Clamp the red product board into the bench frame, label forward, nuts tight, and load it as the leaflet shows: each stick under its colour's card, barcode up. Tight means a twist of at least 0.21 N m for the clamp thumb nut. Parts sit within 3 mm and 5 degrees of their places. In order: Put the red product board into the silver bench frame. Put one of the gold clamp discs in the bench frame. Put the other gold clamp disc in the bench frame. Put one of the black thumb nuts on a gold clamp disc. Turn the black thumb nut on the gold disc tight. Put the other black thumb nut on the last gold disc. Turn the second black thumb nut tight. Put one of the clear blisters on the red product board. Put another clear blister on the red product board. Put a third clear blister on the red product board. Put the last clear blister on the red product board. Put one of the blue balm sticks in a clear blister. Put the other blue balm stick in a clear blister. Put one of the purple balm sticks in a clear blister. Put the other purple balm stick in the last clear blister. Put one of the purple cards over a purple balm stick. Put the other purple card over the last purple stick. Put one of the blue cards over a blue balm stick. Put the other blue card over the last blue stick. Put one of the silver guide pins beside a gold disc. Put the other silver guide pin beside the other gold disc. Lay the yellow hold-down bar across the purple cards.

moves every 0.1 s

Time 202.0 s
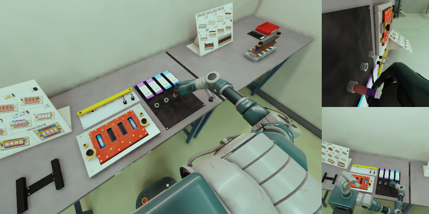C556 R524647381455562564418500442005t515531624i516559625m506544568r491540560l479540554e594600292 E470556

hold
R500496499m500500497r500501497l500501498
R500492499
R500488498m500500497l500501498
R498485497r499501499
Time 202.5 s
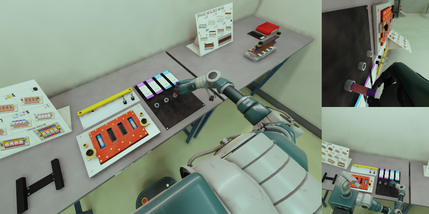C556 R524644381455562564418500442005t515531624i516559625m507544565r491541557l479541552e595598292 E470556

R492481494497500498500
R484479489494500496500t502515496m500501498r499501499l500501499e508480509
R471481481491500494500e506477514
R461485474488500492500
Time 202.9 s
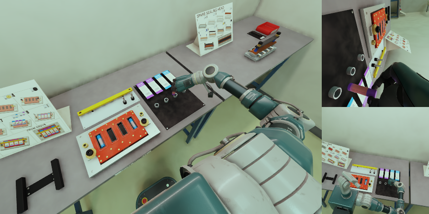C556 R517636376458569559418500442005t515531624i516559625m507545563r490542556l478542551e598590296 E470556

R456488471487500491500r500502499
R455490470487499491500
R454493469487499491500
R454495470487500491500
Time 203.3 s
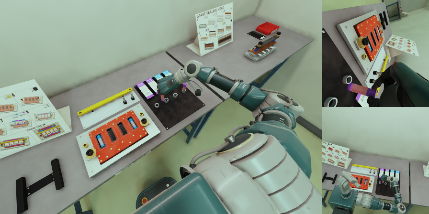C556 R498633363469585544419501442005t515532624i516559625m507545562r490543556l478542551e591589305 E470556

R455495470487500492500
R455496470487500492500
R455497469487500491500
R455498469487500491500
